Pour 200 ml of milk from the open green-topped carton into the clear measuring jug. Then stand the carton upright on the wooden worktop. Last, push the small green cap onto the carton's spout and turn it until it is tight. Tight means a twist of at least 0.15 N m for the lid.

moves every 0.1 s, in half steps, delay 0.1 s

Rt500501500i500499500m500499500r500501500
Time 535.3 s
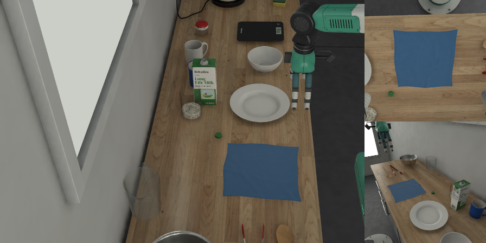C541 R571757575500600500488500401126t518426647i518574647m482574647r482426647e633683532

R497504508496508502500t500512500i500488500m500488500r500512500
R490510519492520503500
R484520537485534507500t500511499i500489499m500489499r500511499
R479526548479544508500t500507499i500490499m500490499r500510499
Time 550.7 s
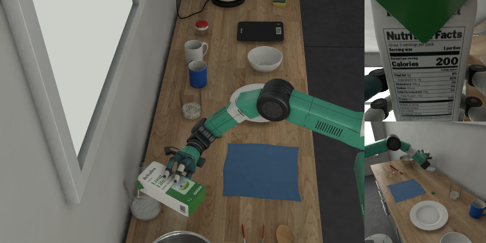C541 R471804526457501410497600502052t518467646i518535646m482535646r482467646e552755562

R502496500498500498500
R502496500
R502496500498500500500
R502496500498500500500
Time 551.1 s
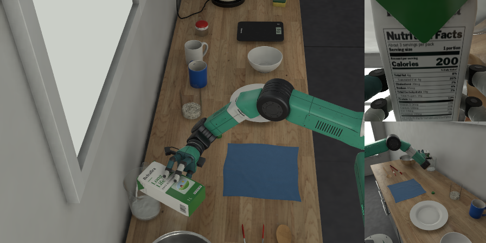C541 R471804526457501410498600502052t518467646i518535646m482535646r482467646e552755562

hold
R500496500498500498500
hold
hold
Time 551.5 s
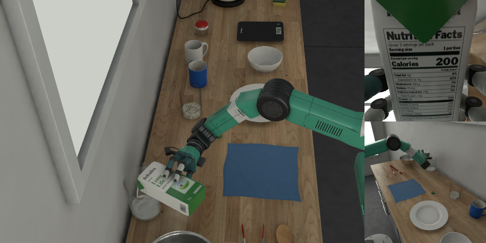C541 R471804526457500410499600501052t518467646i518535646m482535646r482467646e552755562

hold
hold
hold
hold
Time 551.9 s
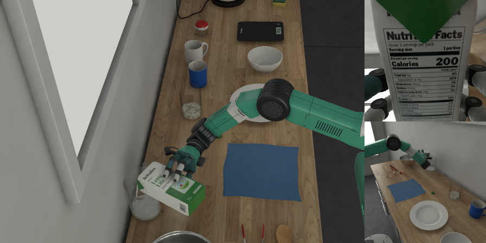C541 R471804526457500410499600501052t518467646i518535646m482535646r482467646e552755562

R502496500498500500500
R500496500498500498500
hold
R500496500
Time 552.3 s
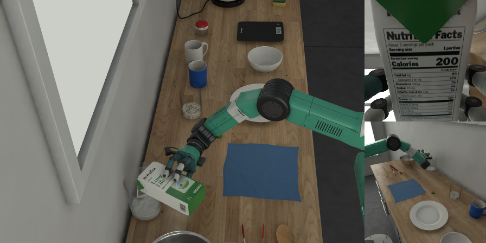C541 R471804526457500410500600500052t518467646i518535646m482535646r482467646e552755562

R502496500498500500500
hold
hold
hold
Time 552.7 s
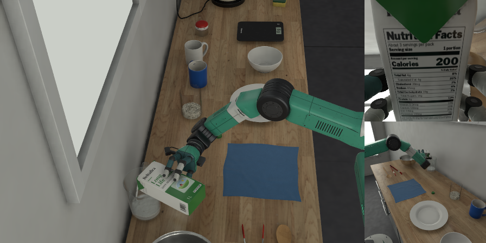C541 R471803526457500410501600500052t518467646i518535646m482535646r482467646e552755562

hold
hold
hold
hold
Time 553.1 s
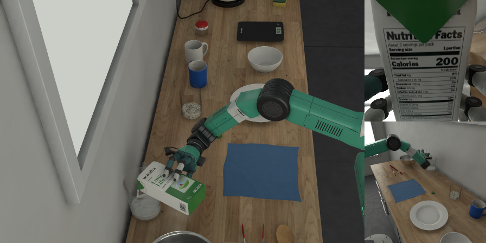C541 R471803526457500410501600500052t518467646i518535646m482535646r482467646e552755562

hold
hold
hold
hold
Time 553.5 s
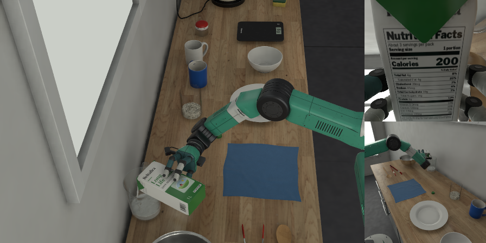C541 R471803526457500410501600500052t518467646i518535646m482535646r482467646e552755562

R500496500498500498500
hold
hold
hold
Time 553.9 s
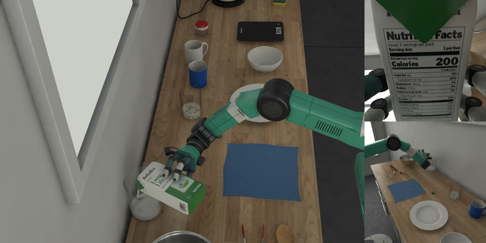C541 R471803526457500410502600499052t518467646i518535646m482535646r482467646e552755562

hold
hold
hold
hold
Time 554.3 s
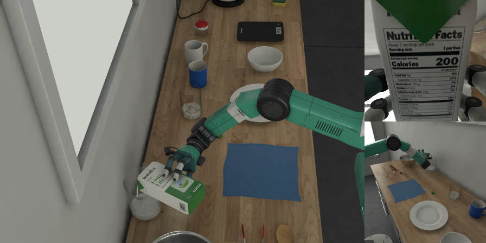C541 R471803526457500410502600499052t518467646i518535646m482535646r482467646e552755562

hold
hold
hold
hold
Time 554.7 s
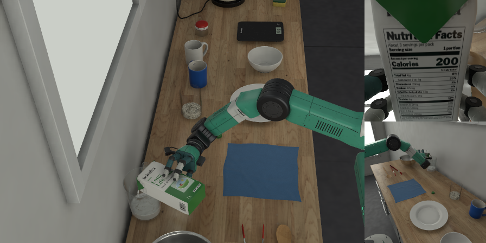C541 R471803526457500410502600499052t518467646i518535646m482535646r482467646e552755562

hold
hold
hold
R502500500502500502500
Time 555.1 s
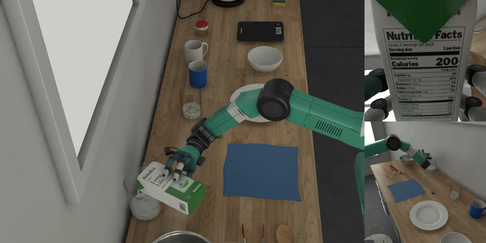C541 R471803526457500410502600499052t518467646i518535646m482535646r482467646e552755562

R502504500507500511500
R502510500514500521500
R502514498519500528500
R504514498521500530500
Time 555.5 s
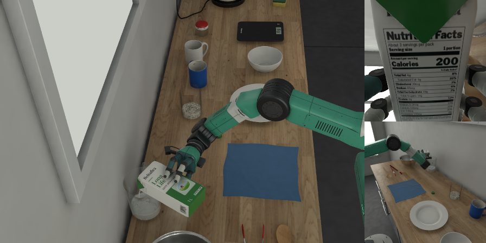C541 R471805526456502410492600506052t518467646i518535646m482535646r482467646e552755562

R502510498521500532500
R502504500521500532500
R498486502521500532500
R498470502523500532500
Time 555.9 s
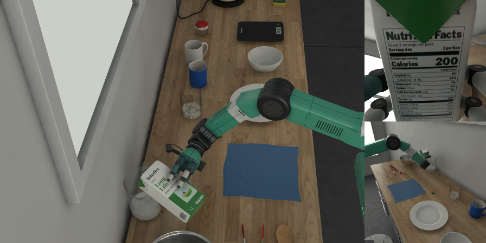C541 R471807526456506411471593521052t518467646i518535646m482535646r482467646e552754561

R496472504523500532500
R498488504521500530500
R498502502519500528500
R500506500518500526500
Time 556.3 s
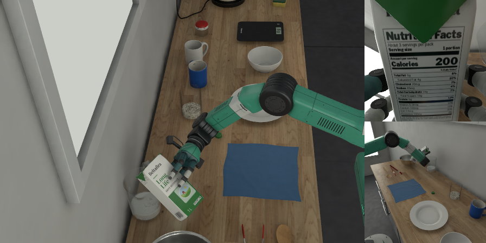C541 R470803527454510412451580535052t518466646i518535646m482535646r482467646e554749561

R502506498516500524500
R502504500512500519500
R502502500507500511500
R502500500
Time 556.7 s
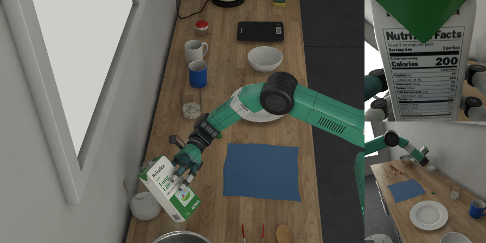C541 R470805527452513413440567543052t518466646i518535646m482535646r482467646e554748560

hold
hold
R512498521504500504500
R524498547509500513500
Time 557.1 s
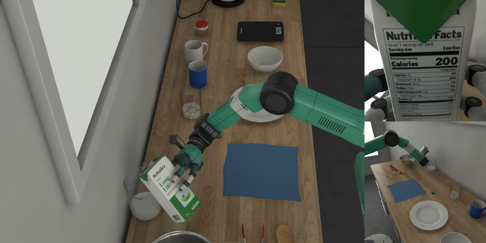C541 R470805527452513413439566544052t518466646i518535646m482535646r482467646e554748560

R537500574514500519500
R544506585516500524500
R547512589518500526500
R549516591519500528500
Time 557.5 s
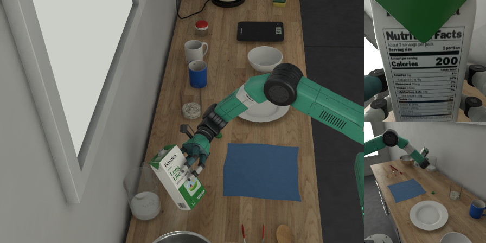C541 R478806541450515415431552550052t518466646i518535646m482535646r482467646e558745568

R547522591521500530500
R547530589521500532500
R541538576521500530500
R537544568523500530500
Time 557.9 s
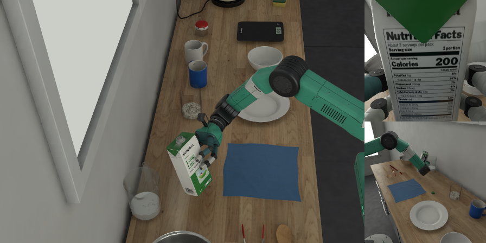C541 R487812559446516417423529556052t518466646i518535646m482535646r482467646e564747579

R529546551523500530500
R523544536519500528500
R512536521512500519500
R507528511507500511500
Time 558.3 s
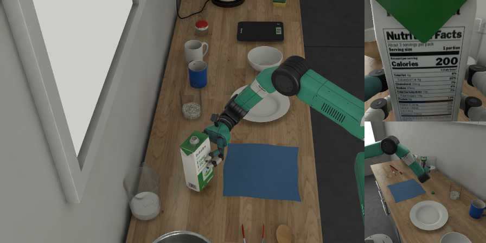C541 R493821569442518420419504559052t518466646i518535646m482535646r482467646e567752586

R504520504t500530490i500457483m500457483r500542483
R502514502
hold
R500502500
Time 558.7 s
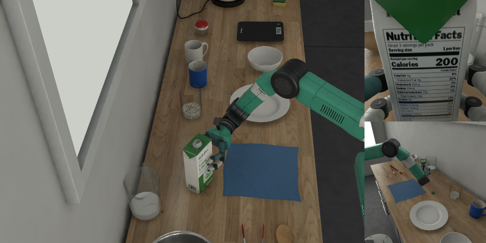C541 R493825570442517420419500559052t518466646i518534646m482535646r482466646e567756588

hold
hold
R500498500
hold
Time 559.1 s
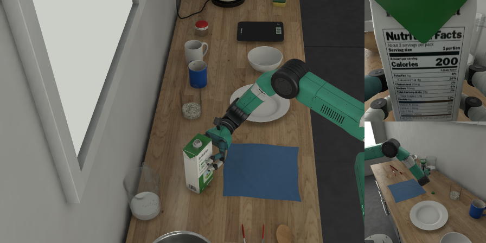C541 R493825570442517420419500559052t518466646i518534646m482535646r482466646e567756588

hold
hold
hold
hold
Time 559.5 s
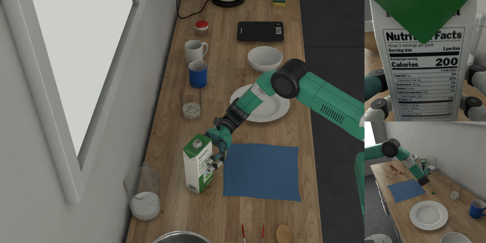C541 R493825570442518420419501559052t518466646i518535646m482535646r482466646e567756588

hold
hold
hold
hold
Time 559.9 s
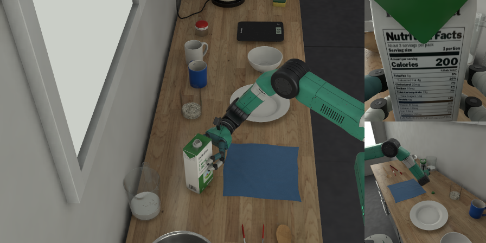C541 R493825570442518420419501559052t518466646i518535646m482535646r482466646e567756588

hold
hold
R500500500t500524493i500465488m500464488r500535488
Rt500509499i500486498m500486498r500514498
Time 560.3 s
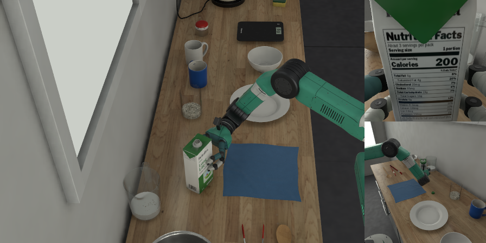C541 R493825570442518420419501559052t518466646i518535646m482535646r482466646e567756588

Rt500499500i500501500m500501500r500499500
Rt500497500i500503500m500503500r500497500
Rt500496500i500504500m500504500r500496500
Rt500493500i500507500m500507500r500493500
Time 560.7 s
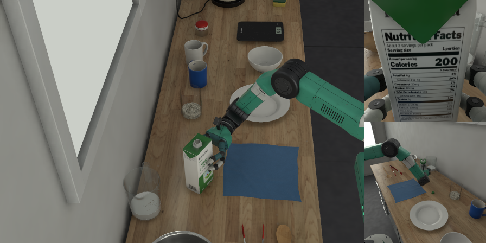C541 R493825570442518420419501559058t518463646i518537646m482538646r482463646e567756588

Rt500493500r500493500
Rt500496500i500504500m500504500r500495500
Rm500501500r500498500
hold
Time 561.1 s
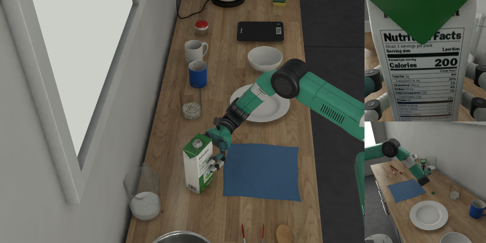C541 R493825570442518420419501559070t518457646i518543646m482543647r482457647e567756588

hold
R509496511t500493500i500507500m500507500r500493500
R518488526
R528478543
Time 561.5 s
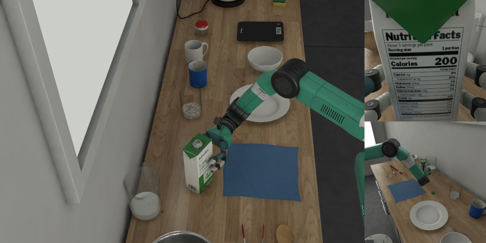C541 R494824571442518420419501559076t518454646i518546647m482546647r482454647e567756588

R535472550502498502500t500508500i500493500m500493500r500507500
R541470556508496503500t500514500i500488500m500488500r500512500
R538470558518494504500i500488500m500488500r500512500
R527474551531488507500t500511500i500488500m500488500r500512500
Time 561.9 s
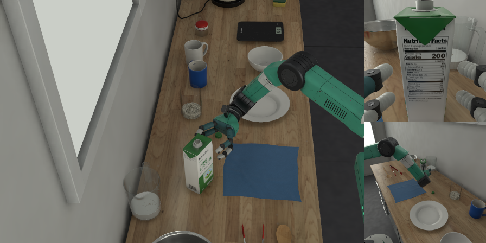C541 R501819581443520420418498558065t518460646i518541647m482541647r482459647e573753593

R518482544545480511500t500510500i500489500m500488500r500512500
R508488537553474513500t500507499i500489498m500489498r500511498
R506492539553474513500t500503500i500496500m500496500r500504500
R504494541553474511500t500507499i500489498m500489498r500511498
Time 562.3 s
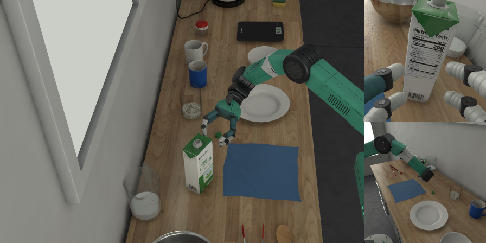C541 R505816590452540422413476542041t518471646i518529646m482528646r482471646e577747594

R502498542551474509500t500517495i500478493m500478493r500522493
R500500544551472509500t500504499i500494499m500494499r500506499
R499502546552470507500t500495502i500507502m500507502r500493502
R499506548552470505500
